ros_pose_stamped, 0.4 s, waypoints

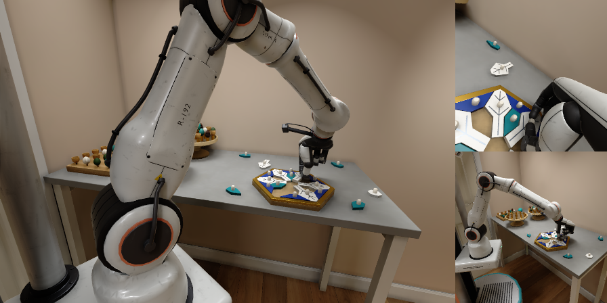R 683 3 30, 2 2 -100, 86 51 3, 0, tips 24 50 155, 26 81 157, 9 62 97, -14 58 87, -30 57 78. Base. Camera -46 -300 361, 68 66 -32, 70 -71 3
pose: {position: {x: 0.6835, y: 0.0025, z: 0.0299}, orientation: {x: 0.494, y: 0.869, z: 0.015, w: 0.002}}
gripper: {position: 0.0000}
thumb: {thumb_x: 0.0242, thumb_y: 0.0504, thumb_z: 0.1546}
index: {index_x: 0.0257, index_y: 0.0809, index_z: 0.1565}
middle: {middle_x: 0.0092, middle_y: 0.0620, middle_z: 0.0967}
ring: {ring_x: -0.0137, ring_y: 0.0582, ring_z: 0.0867}
little: {little_x: -0.0301, little_y: 0.0572, little_z: 0.0781}
base: {forward: 0.0000, left: 0.0000, turn_left: 0.000}

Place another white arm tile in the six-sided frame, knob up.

pose: {position: {x: 0.6836, y: 0.0023, z: 0.0233}, orientation: {x: 0.490, y: 0.872, z: 0.015, w: 0.001}}
gripper: {position: 0.0025}
thumb: {thumb_x: 0.0241, thumb_y: 0.0481, thumb_z: 0.1548}
index: {index_x: 0.0257, index_y: 0.0826, index_z: 0.1566}
middle: {middle_x: 0.0092, middle_y: 0.0623, middle_z: 0.0971}
ring: {ring_x: -0.0136, ring_y: 0.0581, ring_z: 0.0872}
little: {little_x: -0.0295, little_y: 0.0572, little_z: 0.0779}
base: {forward: -0.0002, left: 0.0000, turn_left: 0.000}
